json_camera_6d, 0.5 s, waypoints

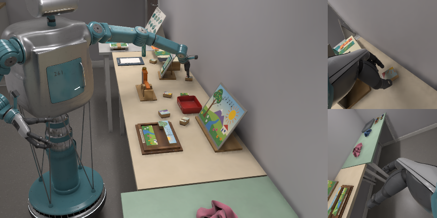R -455 90 1266, 84 17 51, 19 79 -59, 96, tips 15 -12 123, 21 106 124, 4 106 125. L 164 -236 2156, 17 88 45, -5 47 -88, 28, tips 15 -17 124, 16 -77 125, 7 -43 74. Base. Camera 842, 3 -88 -47
{"right": {"position": [-0.455, 0.090, 1.266], "rotation": [0.501, -0.593, -0.631, 0.191, 0.787, -0.587], "gripper": 0.096, "thumb": [0.015, -0.012, 0.123], "index": [0.021, 0.106, 0.124], "middle": [0.004, 0.106, 0.125]}, "left": {"position": [0.164, -0.236, 2.156], "rotation": [0.984, -0.131, -0.123, -0.049, 0.465, -0.884], "gripper": 0.028, "thumb": [0.015, -0.017, 0.124], "index": [0.016, -0.077, 0.125], "middle": [0.007, -0.043, 0.074]}, "base": [0.000, 0.000, 0.000]}

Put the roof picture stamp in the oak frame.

{"right": {"position": [-0.455, 0.090, 1.266], "rotation": [0.501, -0.593, -0.631, 0.191, 0.786, -0.587], "gripper": 0.096, "thumb": [0.015, -0.012, 0.123], "index": [0.021, 0.106, 0.124], "middle": [0.004, 0.106, 0.125]}, "left": {"position": [0.168, -0.222, 2.163], "rotation": [0.981, -0.136, -0.136, -0.058, 0.466, -0.883], "gripper": 0.016, "thumb": [0.015, -0.026, 0.124], "index": [0.016, -0.068, 0.125], "middle": [0.007, -0.043, 0.075]}, "base": [0.000, 0.000, 0.001]}
